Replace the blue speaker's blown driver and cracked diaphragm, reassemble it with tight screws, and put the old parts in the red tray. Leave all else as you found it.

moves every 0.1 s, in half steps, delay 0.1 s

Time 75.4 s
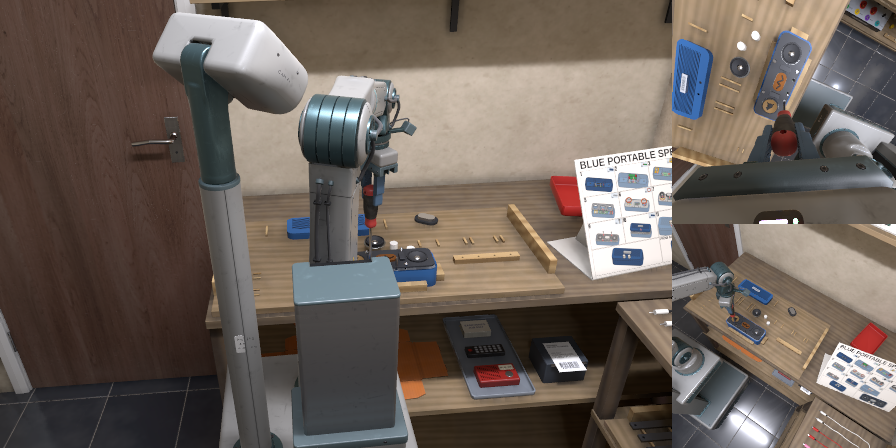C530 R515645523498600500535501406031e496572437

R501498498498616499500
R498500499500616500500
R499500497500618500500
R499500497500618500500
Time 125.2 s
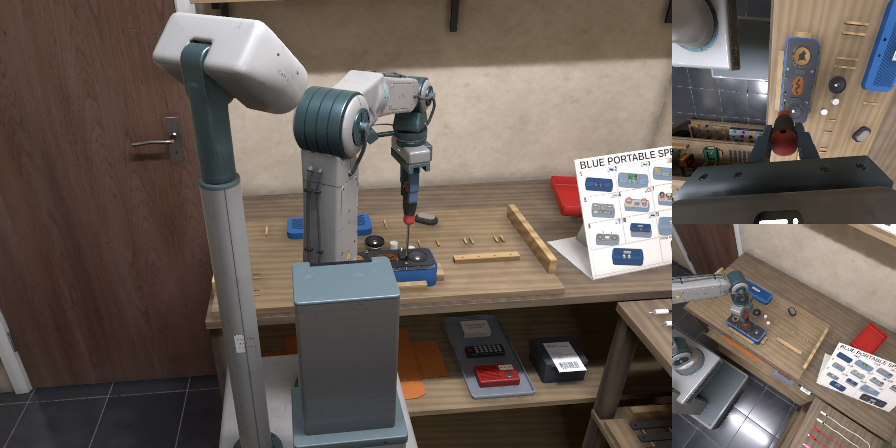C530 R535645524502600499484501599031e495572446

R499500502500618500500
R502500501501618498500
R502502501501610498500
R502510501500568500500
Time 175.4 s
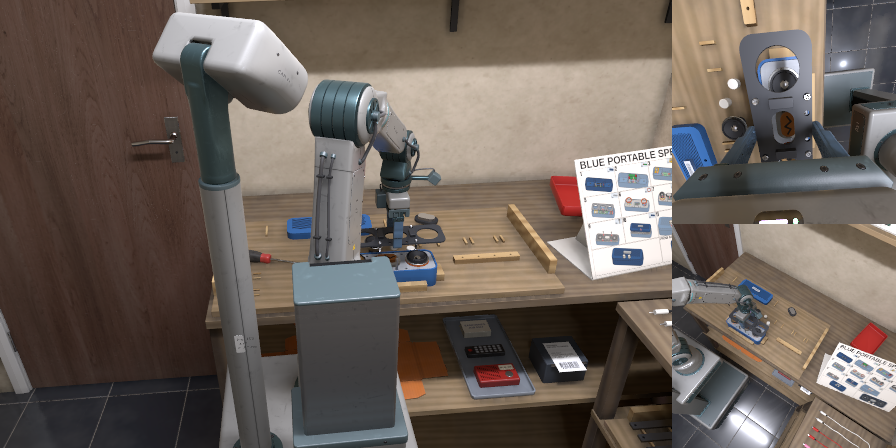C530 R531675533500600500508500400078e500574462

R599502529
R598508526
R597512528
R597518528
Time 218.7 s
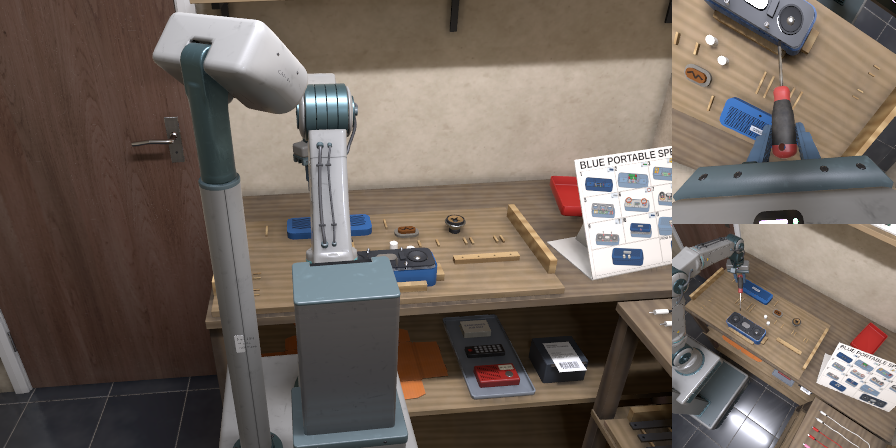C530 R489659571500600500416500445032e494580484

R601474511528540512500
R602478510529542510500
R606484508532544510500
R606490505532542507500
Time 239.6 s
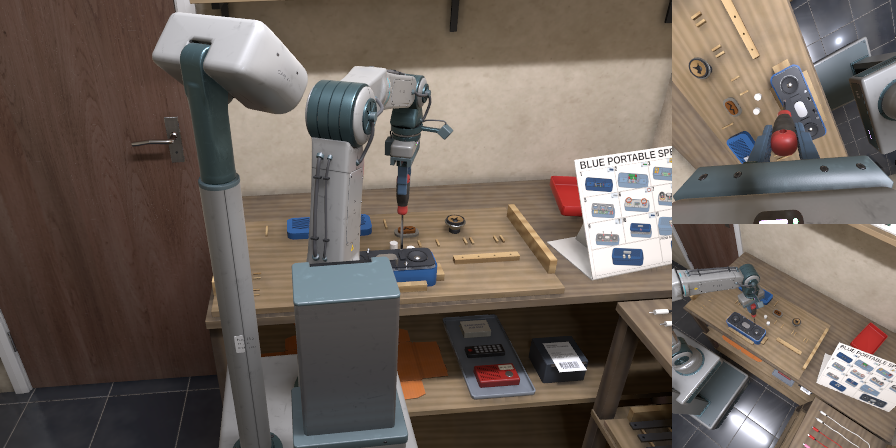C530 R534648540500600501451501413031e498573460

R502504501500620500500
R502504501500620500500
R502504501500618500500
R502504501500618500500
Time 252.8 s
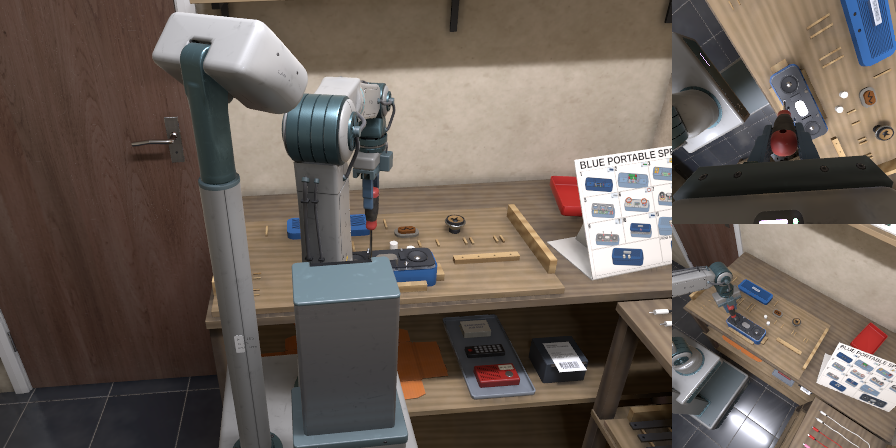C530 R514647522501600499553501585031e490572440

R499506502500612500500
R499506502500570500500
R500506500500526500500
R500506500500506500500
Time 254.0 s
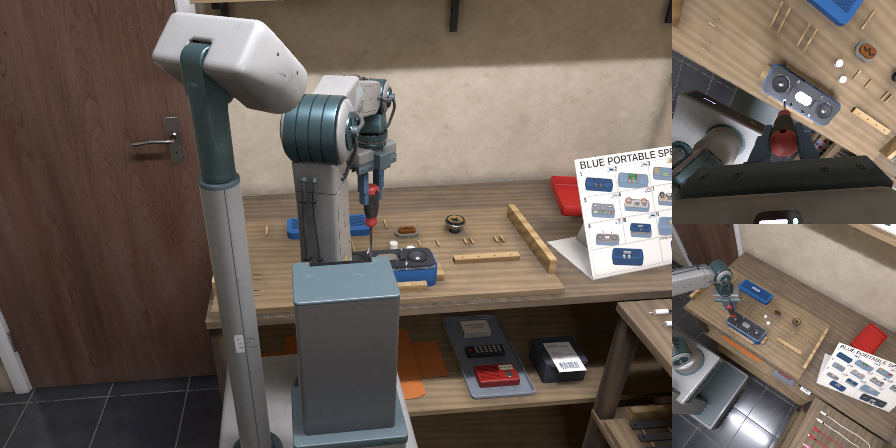C530 R514645523500600498568501574031e490572439

R500500500500384500500
R500500500500384500500
R501498498500382500500
R501498498500382500500
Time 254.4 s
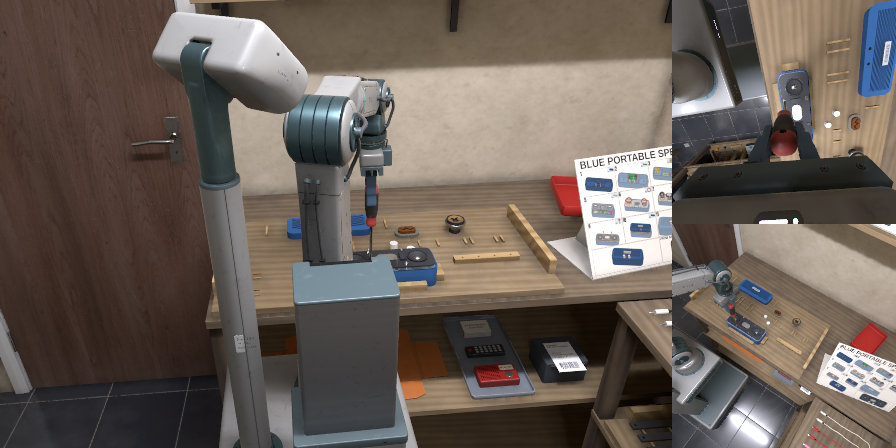C530 R514645522502600500476501597031e492572438

R500500500499384502500
R500500500498384499500
R500500500500382500500
R500500500500382500500
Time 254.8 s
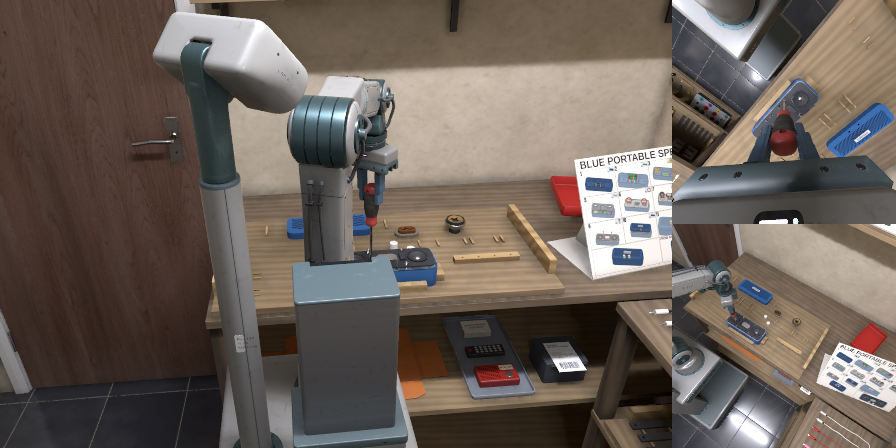C530 R514645522502600501410501543031e493572437

R502500501500382500500
R500500500500382500500
R500498500500384500500
R500498500500384500500
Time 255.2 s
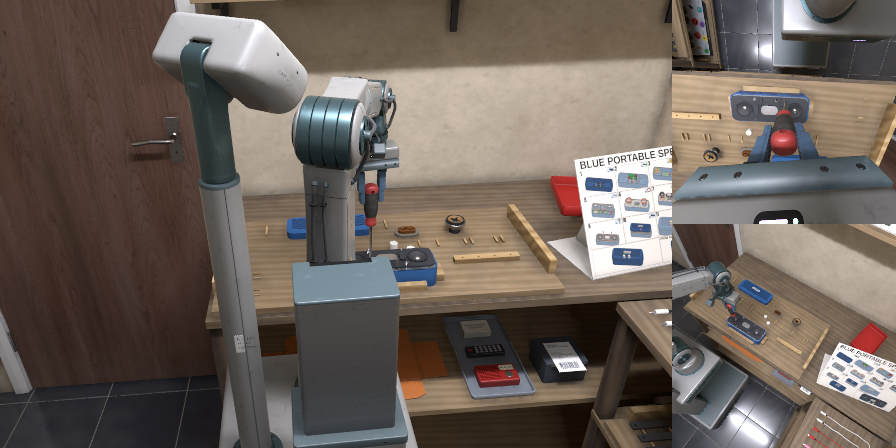C530 R514645522500600502409501458031e495572436

R500500500500382500500
R500500500500382500500
R500500500500382500500
R502500501500382500500
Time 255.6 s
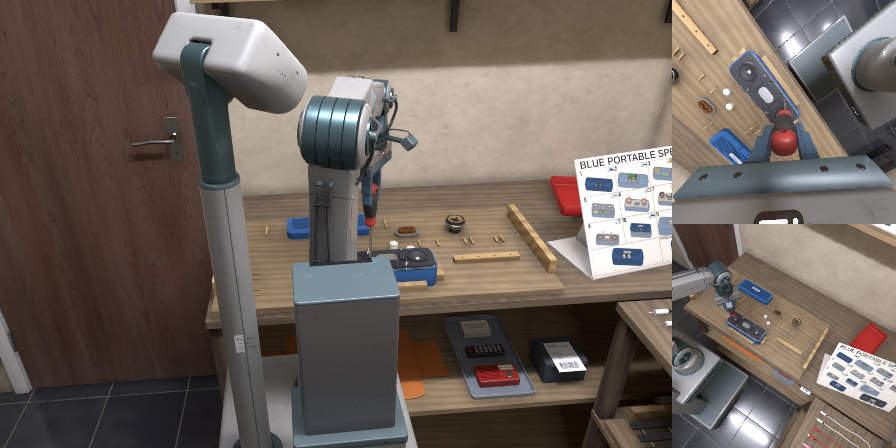C530 R514645523499600501465501406031e496572436

R500500500500384500500
R500500500500392500500
R500510500500432500500
R500518500500484500500
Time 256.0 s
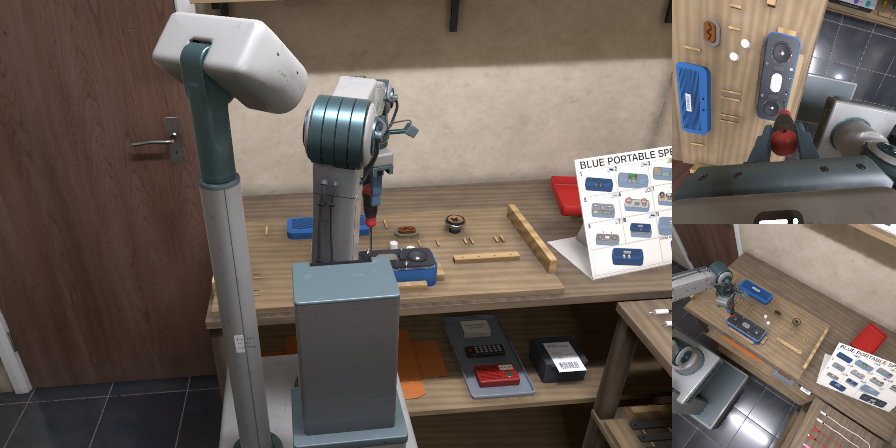C530 R514645523499600500543501410031e498572437

R500514500500544500500
R501506498500592500500
R500506500500614500500
R500506500500618500500
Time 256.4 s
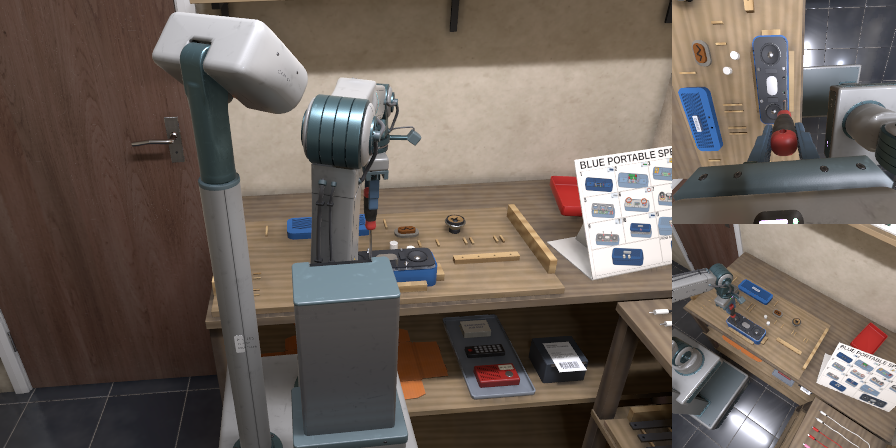C530 R514647522499600501504501400031e498572437

R500506500500620500500
R500506500500620500500
R500506500500620500500
R500506500500620500500
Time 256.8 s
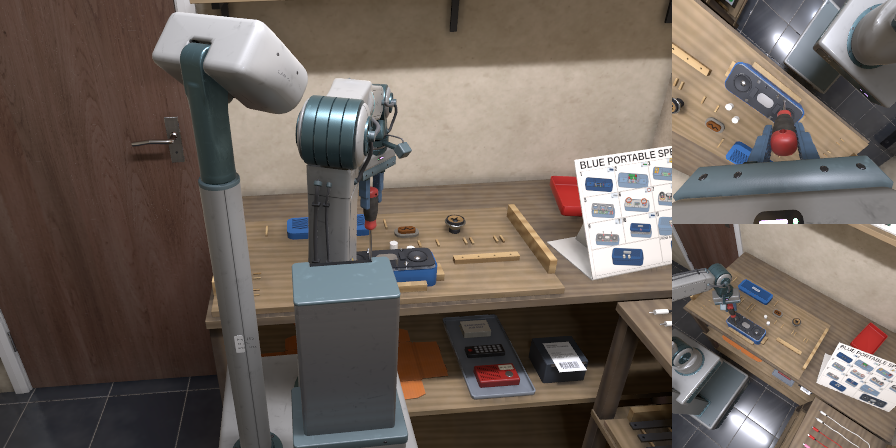C530 R514647522500600502425501434031e496572436

R500506500500618500500
R500506500500618500500
R500506500500620500500
R500506500500620500500
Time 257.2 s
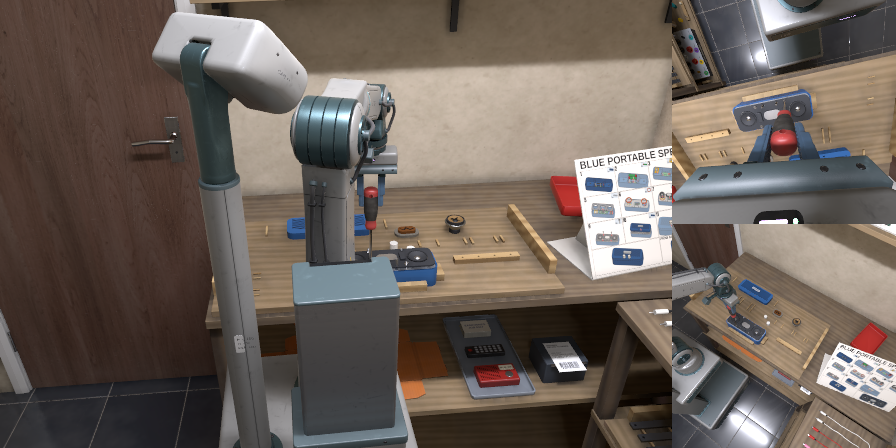C530 R514647522501600501404501526031e494572437

R502506501500620500500
R502506501500620500500
R500506500500620500500
R500506500500620500500
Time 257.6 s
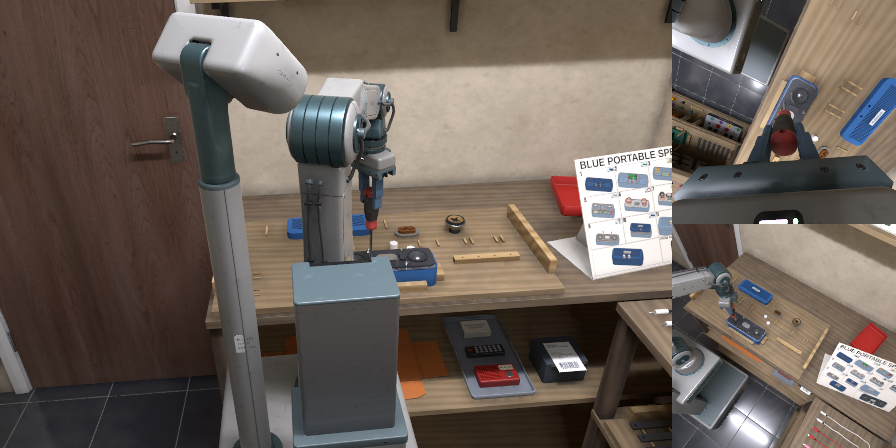C530 R514647522502600500449501586031e492572438

R500506500500618500500
R499506502500618500500
R499506502500620500500
R502506501500620500500
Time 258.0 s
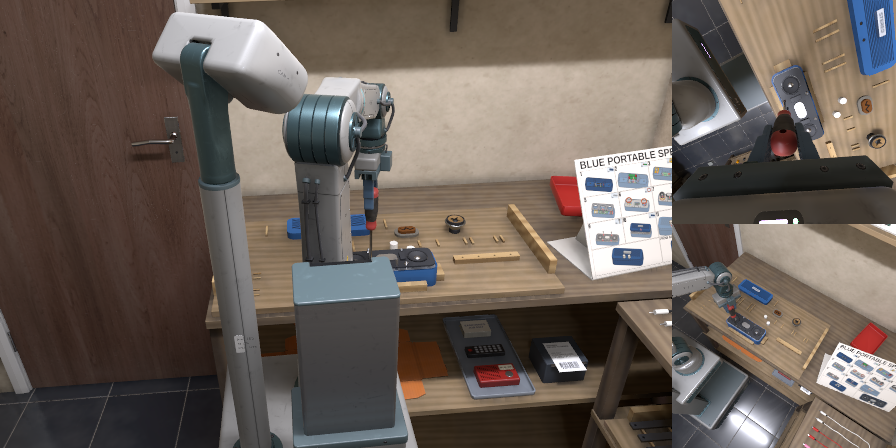C530 R514647522501600499544500590031e491572439

R502506501500620500500
R500506500500612500500
R500506500500570500500
R500506500500526500500
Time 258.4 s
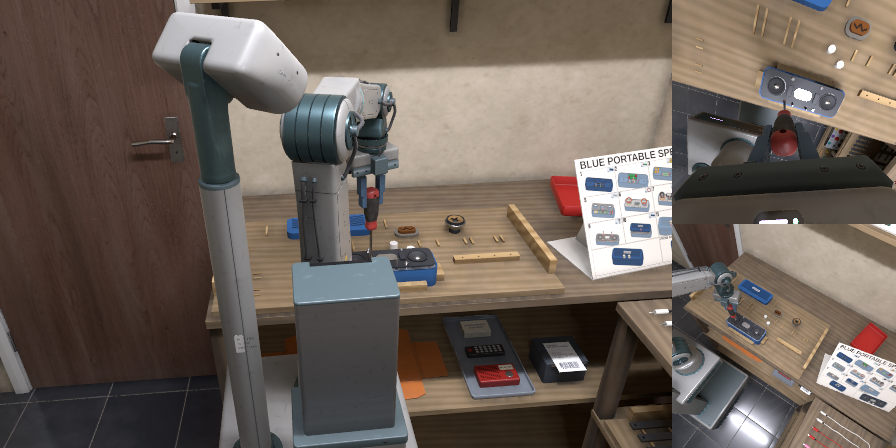C530 R514647522500600499593501537031e490572440

hold
hold
R500494500
R500486500500494500500
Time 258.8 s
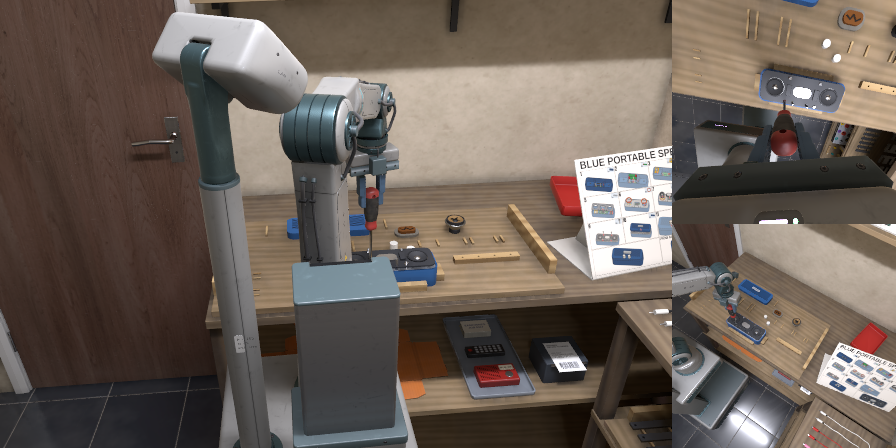C530 R514647522500600499594501535031e490572440

R500486500500452500500
R500494500500406500500
R500498500500386500500
R500500500498384499500
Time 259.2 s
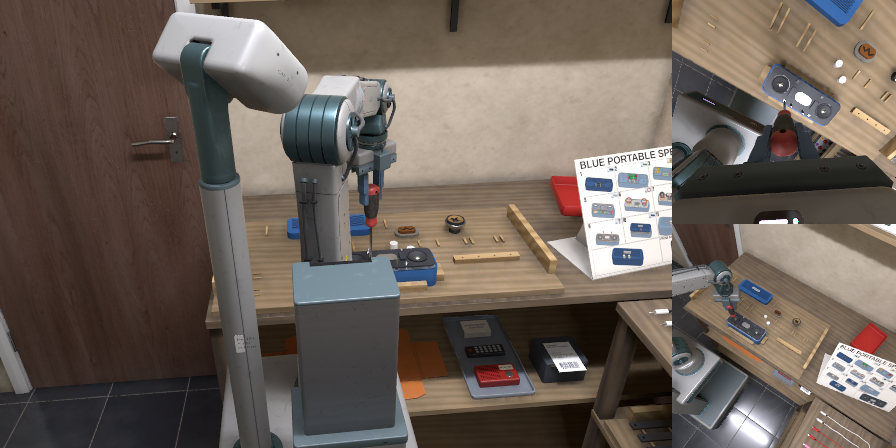C530 R514645523501600499568500574031e490572439

R500500500498384499500
R500500500499384502500
R501498498499382502500
R501498498500382500500
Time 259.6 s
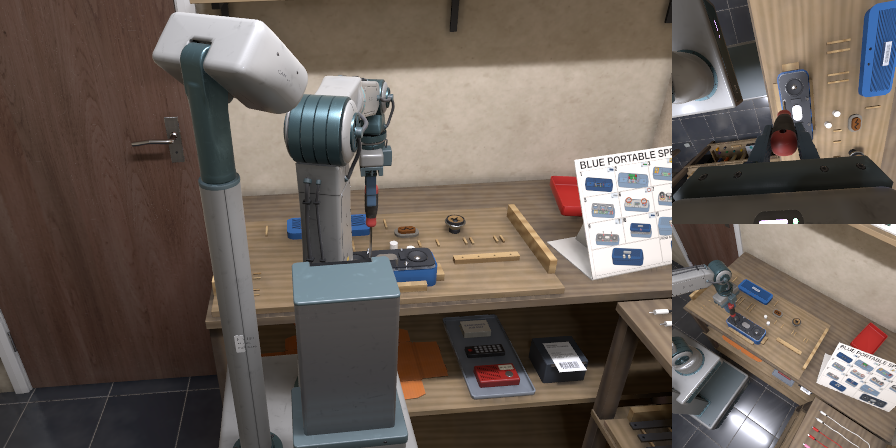C530 R514645522502600499476501597031e492572438

R500500500500384500500
R500500500500384500500
R502500501500382500500
R500500500500382500500
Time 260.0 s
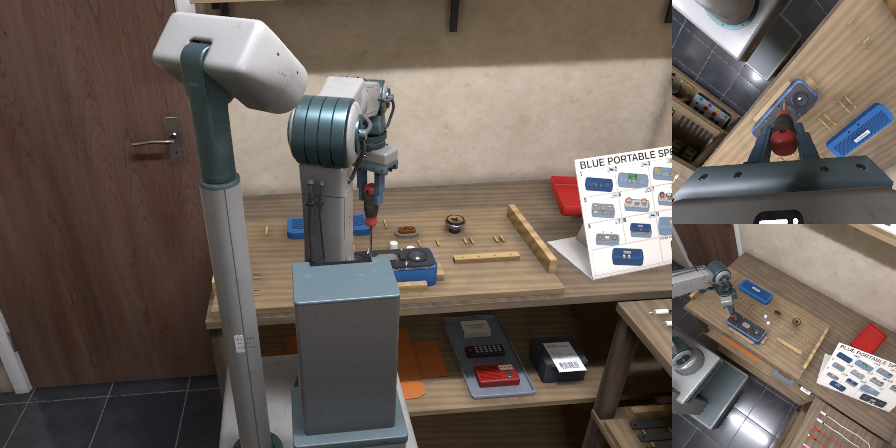C530 R514645522502600501410501543031e493572437

R500500500500382500500
R500498500500382500500
R502498501500384500500
R502500501500384500500
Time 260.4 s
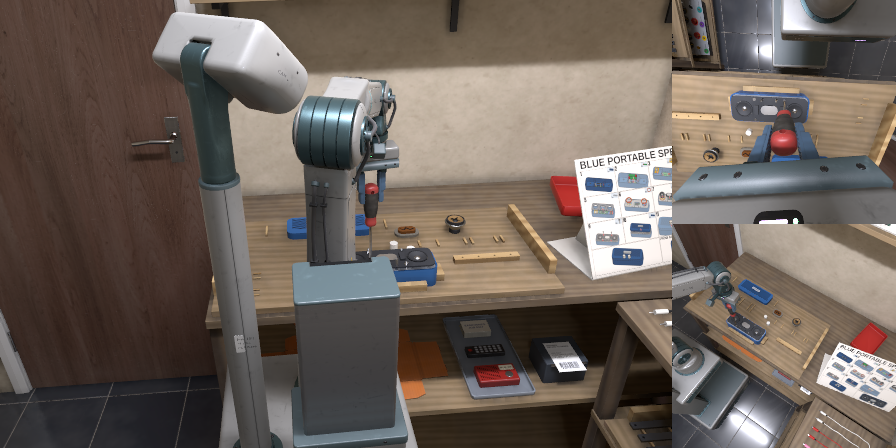C530 R514645522500600502405501468031e495572436

R500500500500382500500
R500500500500382500500
R500500500500382500500
R500500500500382500500
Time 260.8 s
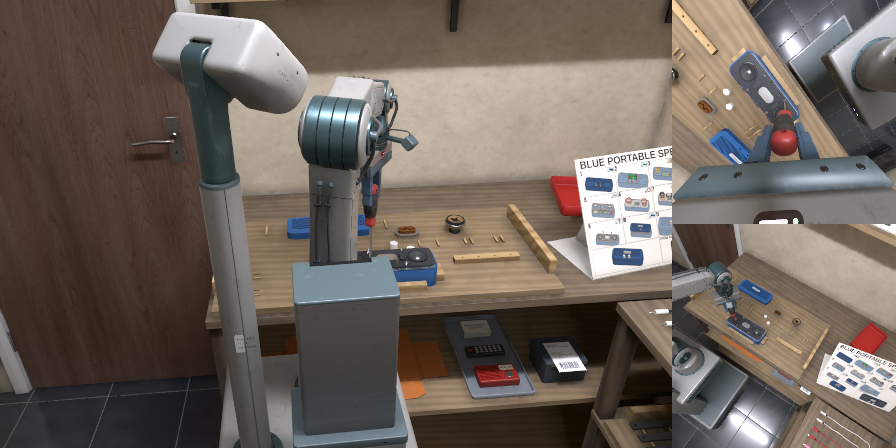C530 R514645523499600501465501407031e497572436

R500498500500384500500
R500500500500392500500
R500510500502432501500
R500520500502482501500
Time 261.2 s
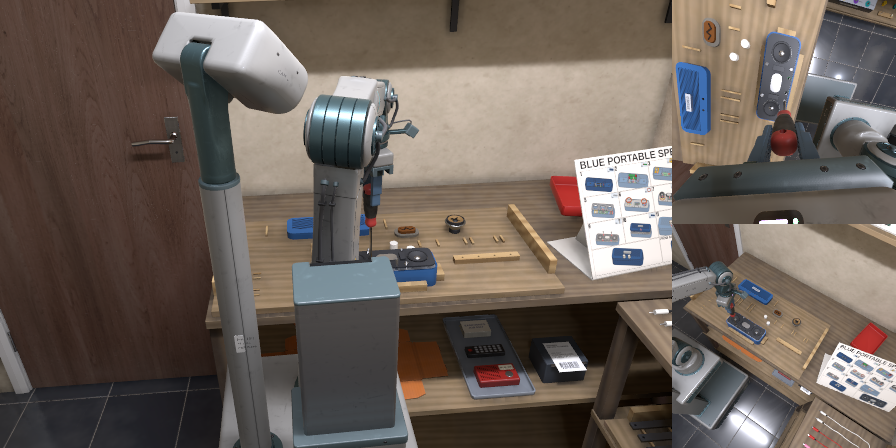C530 R514646523499600500543501410031e498572437

R500514500500544500500
R500506500500594500500
R500506500500614500500
R500504500500618500500
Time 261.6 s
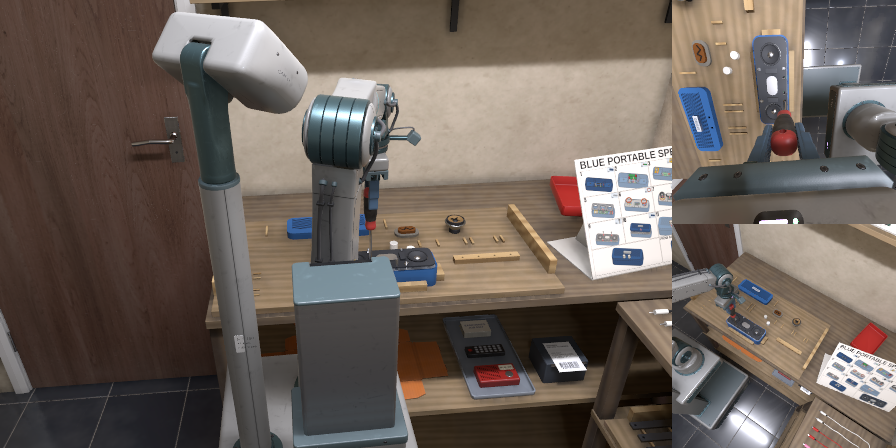C530 R514647522499600501493501400031e498572437

R500506500500620500500
R500506500500620500500
R500504500500620500500
R500504500500620500500
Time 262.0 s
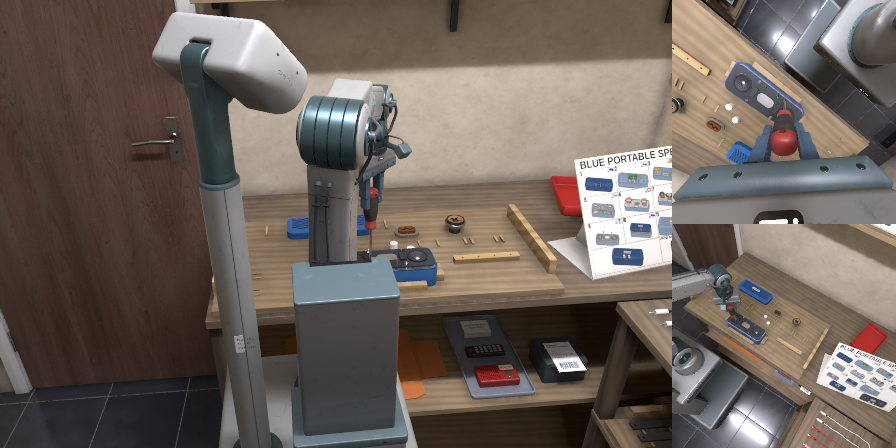C530 R514647522500600502418501442031e496572436

R500504500500618500500
R500506500500618500500
R499504502499620502500
R500504500500620500500
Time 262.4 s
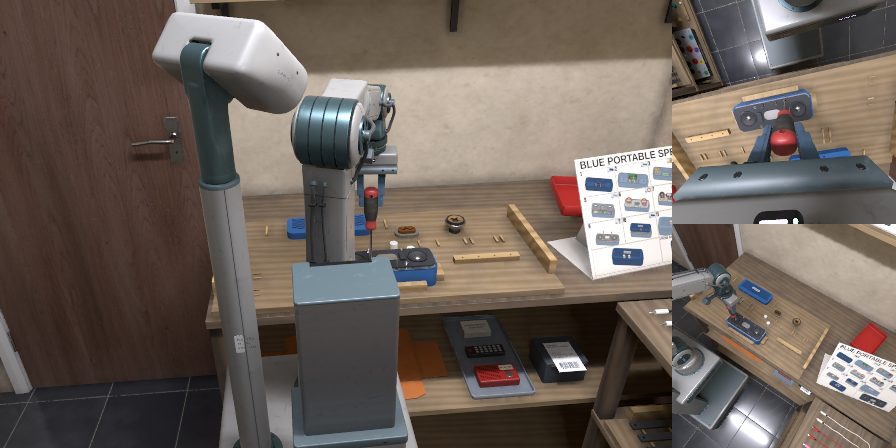C530 R514647522501600502401501515031e494572437

R500504500500620500500
R500506500500620500500
R500504500500620500500
R500504500500618500500
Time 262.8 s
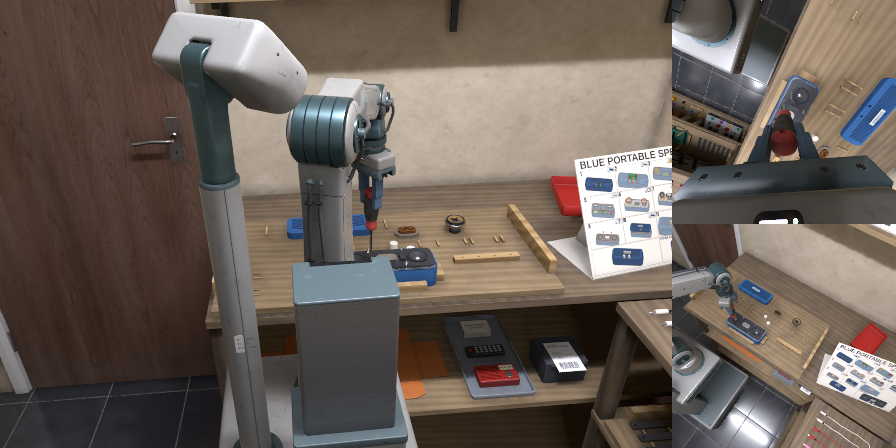C530 R514647522502600500449501586031e493572438

R500504500500618500500
R499506502500620500500
R499504502500620500500
R502504501500620500500
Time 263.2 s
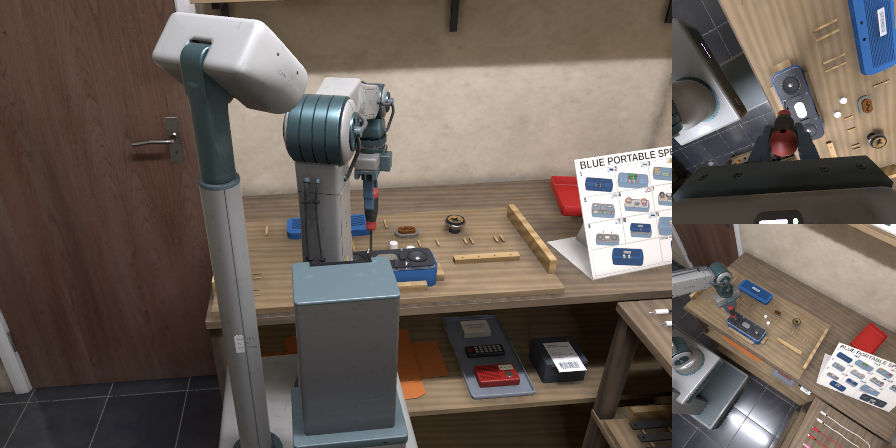C530 R514648522501600499544501590031e491572439

R502506501500620500500
R500506500500612500500
R500506500500570500500
R500504500500526500500
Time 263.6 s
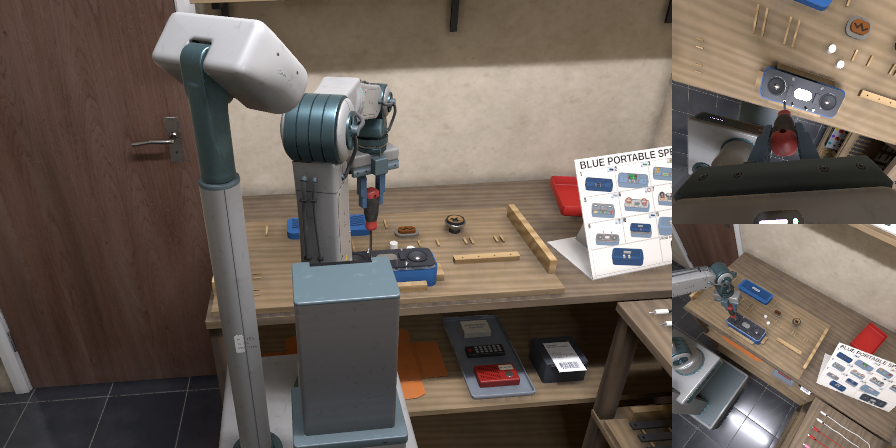C530 R514648522500600498593501537031e490572440

hold
hold
R500494500
R500486500500492500500
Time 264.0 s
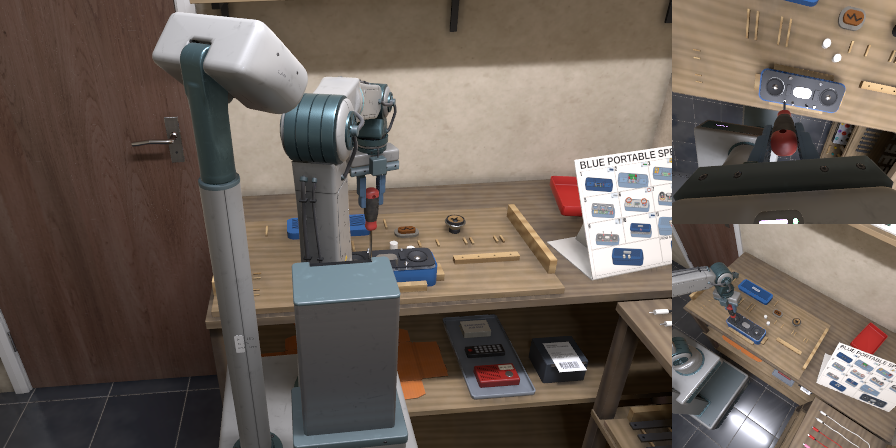C530 R514647522500600498594501535031e490572440

R500486500500452500500
R500494500500408500500
R500498500500388500500
R500500500500384500500
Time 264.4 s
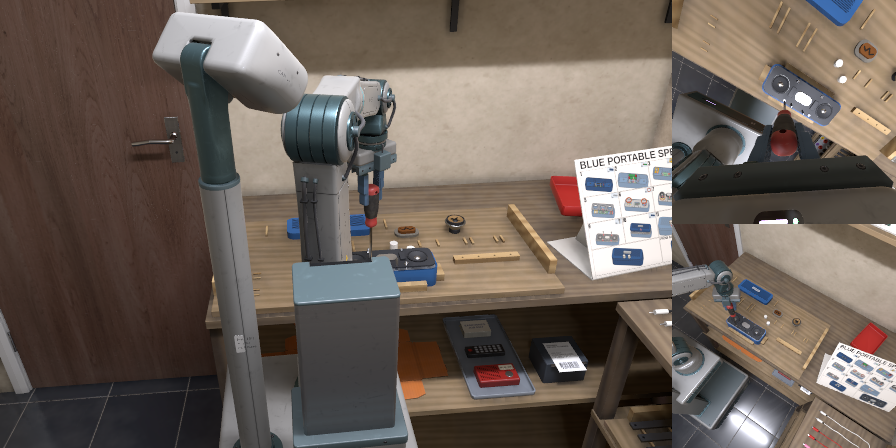C530 R514646523500600498568501573031e490572439

R500500500500382500500
R500500500500382500500
R501498498500384500500
R501498498500384500500
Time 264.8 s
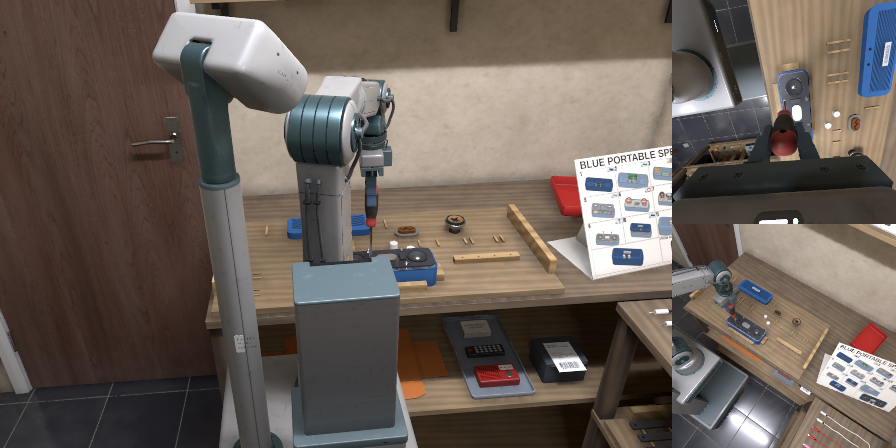C530 R514645522502600500476501597031e492572438

R500500500498382499500
R500500500498382499500
R500500500500382500500
R500500500500384500500
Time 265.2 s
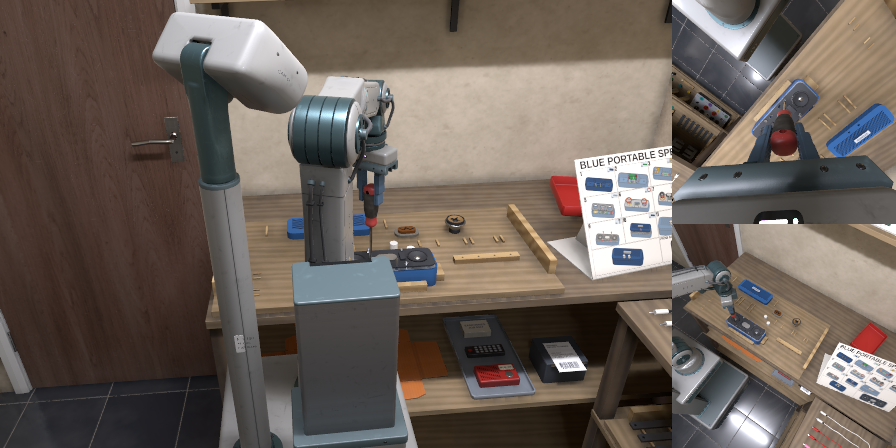C530 R514645522502600501415501553031e493572437

R500500500500384500500
R502498501500382500500
R502498501500382500500
R500500500500382500500
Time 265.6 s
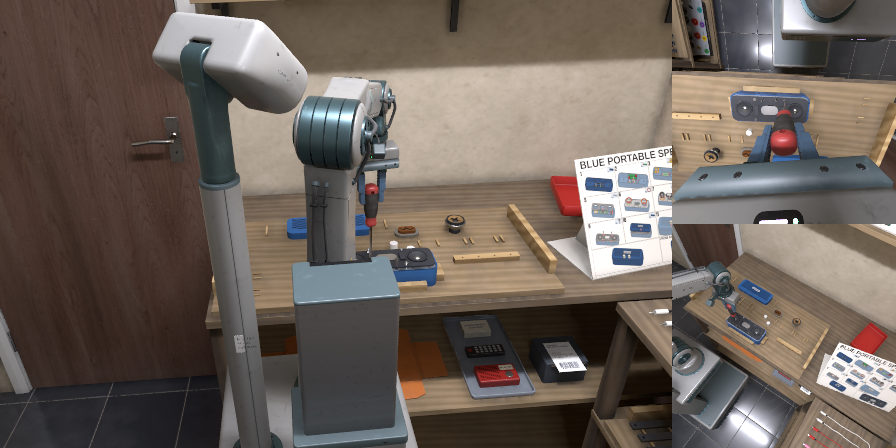C530 R514645523500600502409501458031e495572436

R500500500500382500500
R500500500500384500500
R500500500500384500500
R500500500500382500500
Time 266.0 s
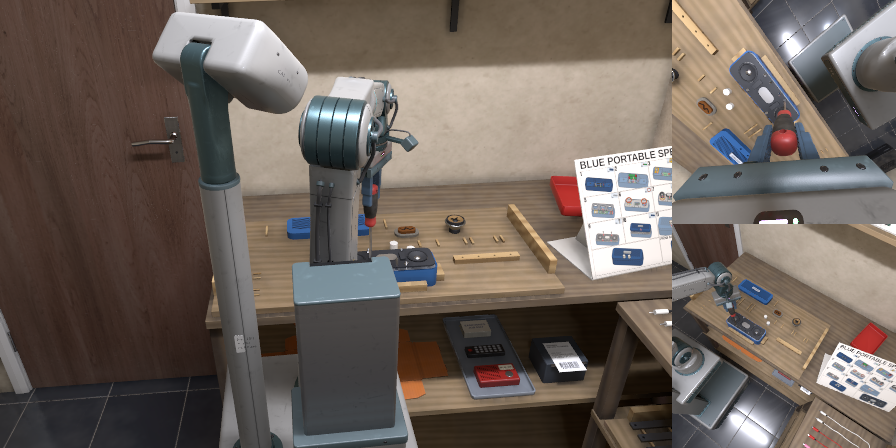C530 R514645523499600501464501407031e497572436

R500498500500382500500
R500500500500390500500
R500510500500432500500
R500520500500484500500
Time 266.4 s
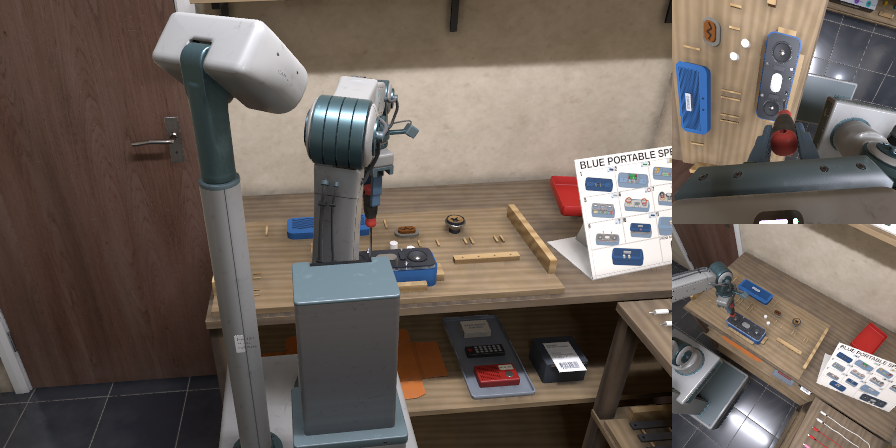C530 R514646523499600500546501411031e499572437

R500514500500546500500
R501506498500592500500
R500504500500614500500
R500504500500618500500
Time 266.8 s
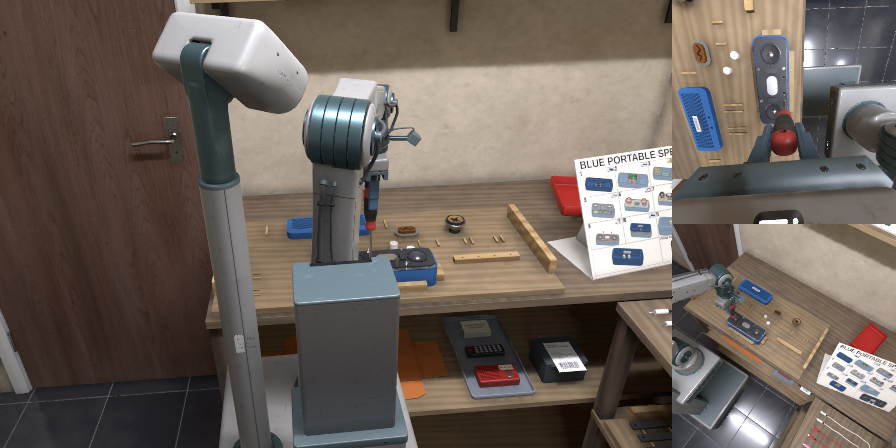C530 R514648522499600501504501400031e498572437

R500504500500620500500
R500504500500620500500
R500504500500620500500
R500504500500620500500
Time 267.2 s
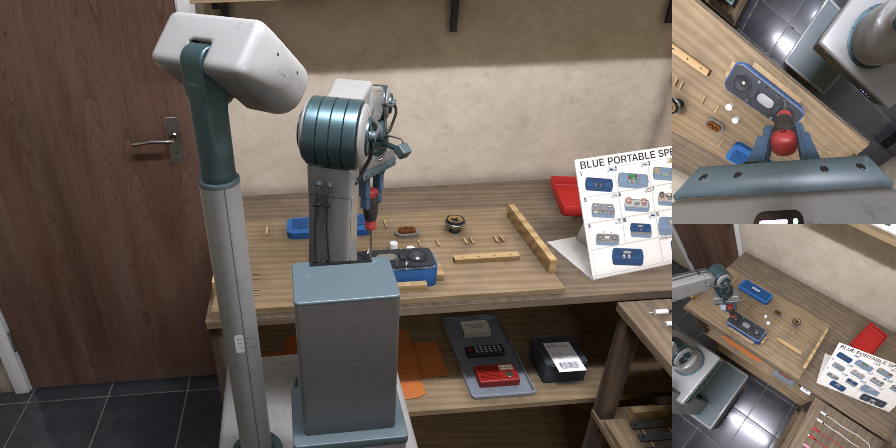C530 R514648522500600502418501442031e496572436

R500504500500618500500
R500504500500618500500
R500504500500620500500
R500504500500620500500
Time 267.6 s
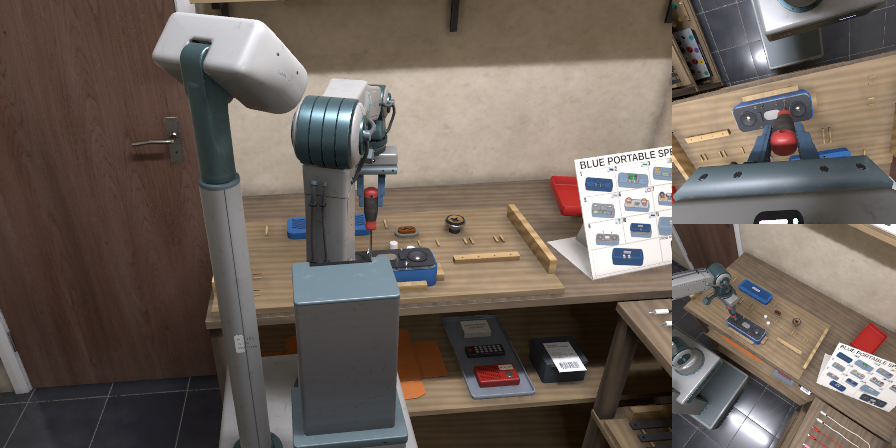C530 R514648522502600501404501526031e494572437

R500504500500620500500
R500504500500620500500
R500504500500618500500
R500504500500618500500
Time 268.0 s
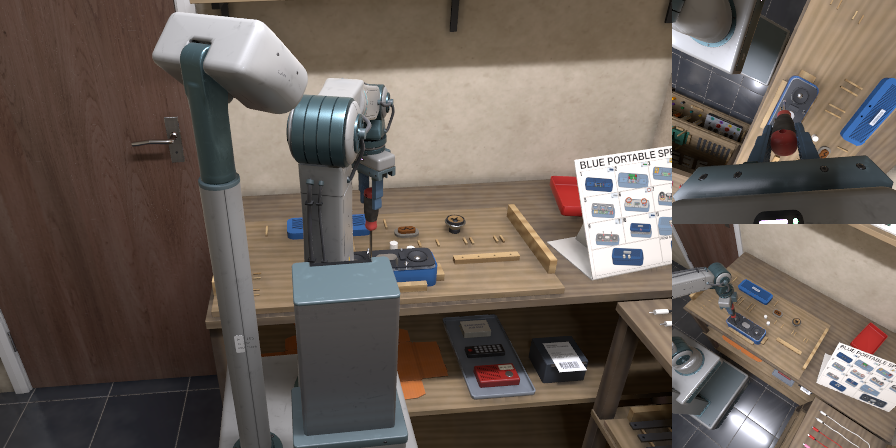C530 R514648522502600500449501586031e493572438

R499504502500620500500
R499504502500620500500
R502504501500620500500
R502504501500620500500
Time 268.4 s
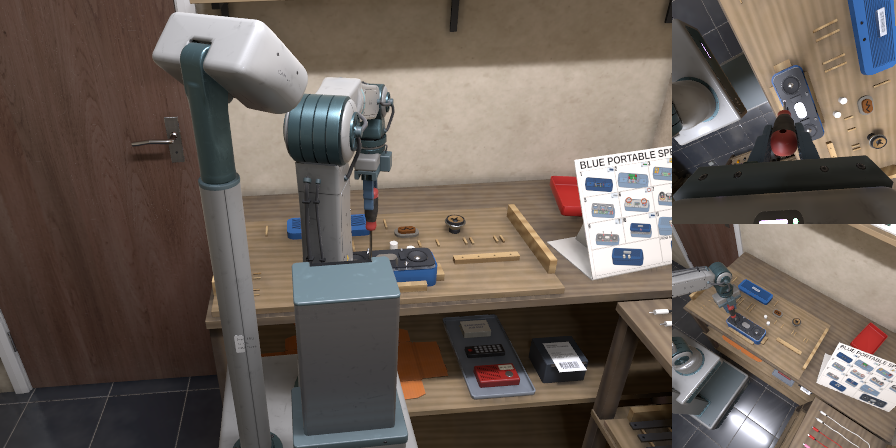C530 R514648522501600499534501594031e491572439

R500504500500620500500
R500504500500610500500
R500504500500570500500
hold
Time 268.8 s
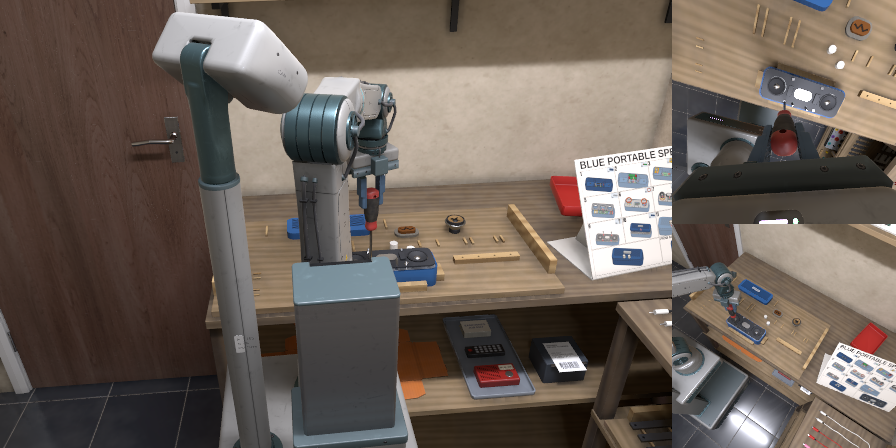C530 R514648522499600499593501537031e490572440

R499504502498506499500
hold
hold
R501494498
